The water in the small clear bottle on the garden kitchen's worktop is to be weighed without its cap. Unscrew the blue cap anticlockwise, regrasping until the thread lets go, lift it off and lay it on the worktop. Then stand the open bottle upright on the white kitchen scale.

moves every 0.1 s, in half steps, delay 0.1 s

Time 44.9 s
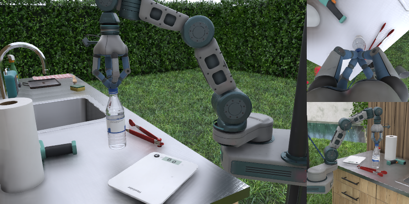C516 R465543459497600499593503538004t500488653i511500653m500510653r488500654e534503457

hold
R498502500502500496500
R496496500502500494500
R498488502t500494501i503500500m500503500r499500499
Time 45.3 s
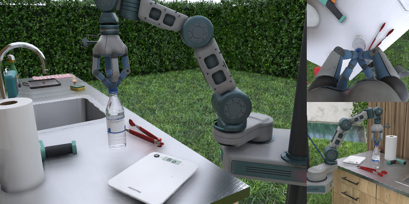C516 R464543459500600500593500538004t500488654i511500653m500511653r488500654e532504458

R502478502t500484503i518500503m500518503r484500502
R504470502t500475504i526500504m500526505r474500504
R502470502t500478503i525500504m500525504r475500504
R500482502t500487501r484500502
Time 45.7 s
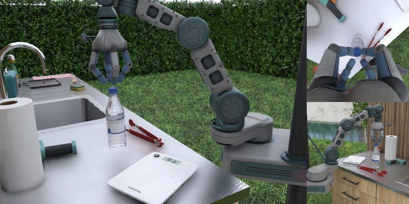C516 R465537460500600500593500538048t500465658i532500657m500532657r468500657e529504459

Ri507500500
hold
R500500500
hold
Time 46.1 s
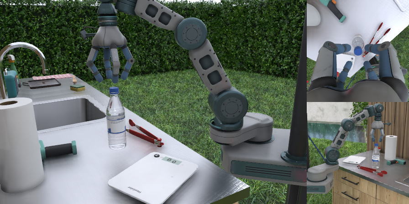C516 R465536460500600500593500538060t500460658i539500657m500539658r460500658e529505460

hold
hold
hold
hold
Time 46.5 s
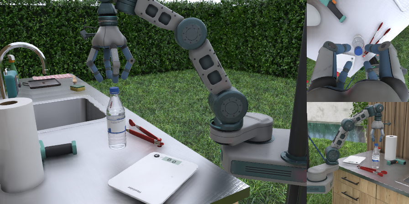C516 R465536460500600500593500538060t500460658i539500657m500540658r460500658e529505460

hold
hold
hold
hold
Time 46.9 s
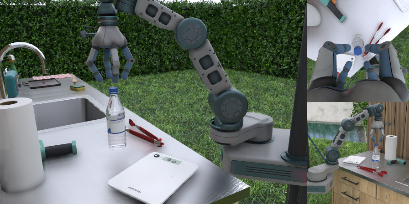C516 R465536460500600500593500538060t500460658i539500657m500540658r460500658e529505460

hold
hold
hold
hold
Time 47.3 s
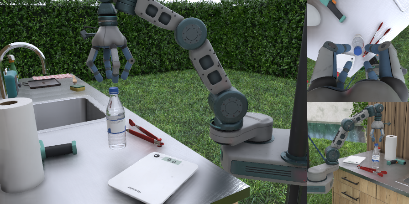C516 R465536460500600500593500538060t500460658i539500657m500540658r460500658e529505460

hold
hold
hold
hold
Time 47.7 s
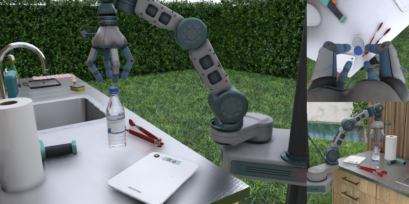C516 R465536460500600500593500538060t500460658i539500657m500540658r460500658e529505460

hold
hold
hold
hold
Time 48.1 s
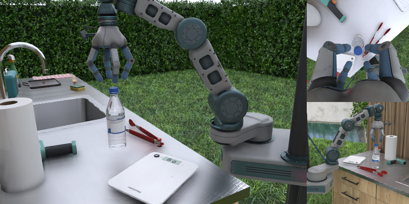C516 R465536460500600500593500538060t500460658i539500657m500540658r460500658e529505460

R502506500500506500500t500509500i492500500m500491500r509500500
R502510500500514500500t500512500i488500500m500487500r513500500
R504512500500518500500t500512500i488500500m500487500r513500500
R502514500500518500500t500513500i488500500m500487500r513500500
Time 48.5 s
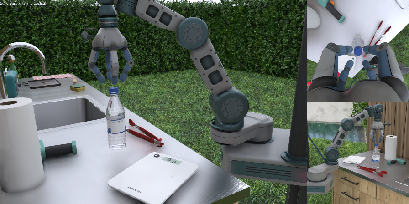C516 R465538460500600500595500532043t500469658i532500657m500531658r469500658e529504459

R502514500500518500500t500503500i497500500m500497499r503500499
R502514500502518500500t500505498i494500498m500493497r508500497
R500514500t500504500i496500500m500495500r505500500
R500514500500504500500m500496500r504500500
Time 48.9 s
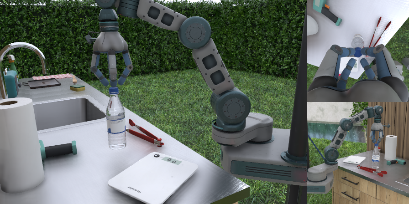C516 R465541460500600501598500519024t500478657i523500657m500521656r479500656e532504458

R500516500t500503501i497500501m500498501r503500501
R500518500t500503500i496500500m500497500r503500500
R500518502t500502499i498500499m500498499r502500499
R498522502t500505498i493500497m500493497r507500497
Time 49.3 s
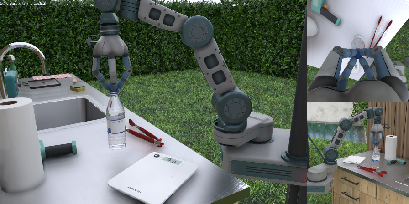C516 R465543460499600500598501519019t500481658i520500657m500519657r481500657e533503458

R498528502
R498532502t500505498
R498532502500494496500i493500497r507500497
R496532502500486496500t500506497i492500496m500492497r508500496
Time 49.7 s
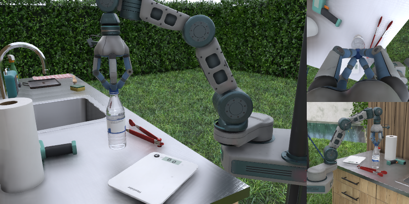C516 R465543460498600500598502520018t500481657i520500657m500518656r482500656e534503457

R496532502500478494500
R496532502500470496500t500508497i490500496m500490496r510500496
R496532502500464496500i489500495m500489496r511500496
R496532502502460496500t500509497i488500495m500488495r510500496
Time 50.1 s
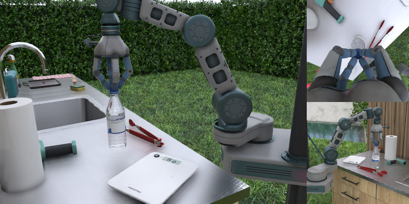C516 R465543460498600500592502538013t500484656i516500655m500516655r484500655e534503458

R496532502502458494500t500507497i490500495m500489495r511500495
R494532502500456496500
R494530502500458496500
R494526502500458496500
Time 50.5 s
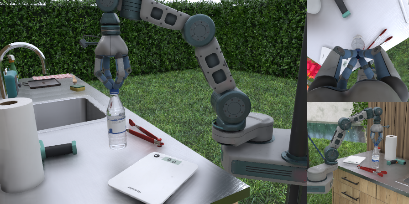C516 R466543460499600500578501563013t500484656i516500655m500516655r484500655e534502458

R494524502502458496500
R496520502502456496500e500502496
R496520502500442498500
R496520502500426498500
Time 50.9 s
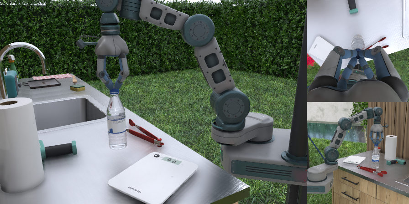C516 R466543460499600500558500581013t500484656i516500655m500516655r484500655e533502459

R494520502500410498500
R494520502502396496500
R494520502502388498500
R494520502500386498500
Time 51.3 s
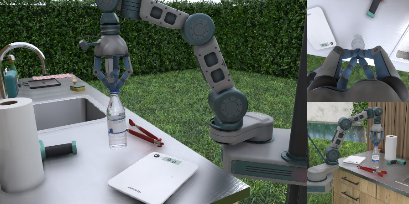C516 R466543460499600500485500599013t500484655i516500655m500516655r484500655e534501460

R494520502500386498500
R494520500500388498500
R494520500500388498500
R494520500502388498500e500500506
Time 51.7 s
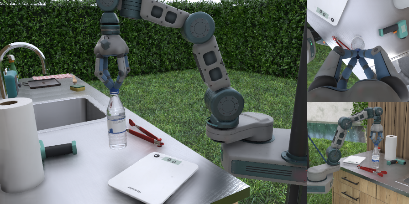C516 R466543460499600500424500565013t500484655i516500655m500516655r484500655e534501463

R494520500502386498500
R494520500500386498500
R494520500500386498500
R494520500500388498500
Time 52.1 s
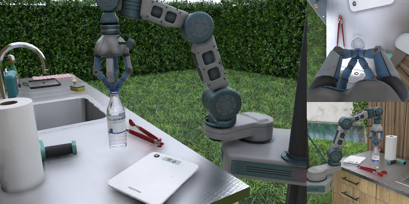C516 R466543460500600500401500490013t500484655i516500655m500516655r484500655e534500465

R494520500500388498500
R494520500500386498500
R496520500500386498500
R496520500500388498500
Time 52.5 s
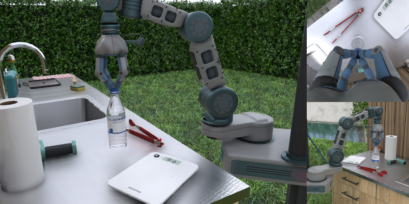C516 R466543460500600500447500415013t500484655i516500655m500516655r484500655e533500469

R496520500500388498500
R496520500500386498500e499498510
R496520500500386498500
R496520500500386498500
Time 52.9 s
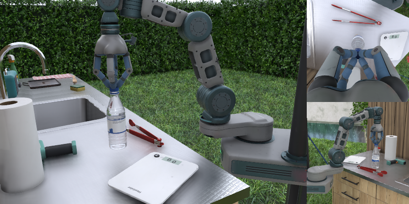C516 R466543460499600500525500403013t500484656i516500655m500516655r484500655e533499472

R496520500500386498500
R496520500500390498500
R496518500500404498500
R496518500500420498500
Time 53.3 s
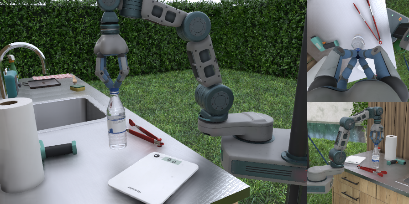C516 R465543460499600500585501447013t500484656i516500655m500516655r484500655e532500475

R496518500500442498500
R496518500500462498500
R496518500500480498500
hold
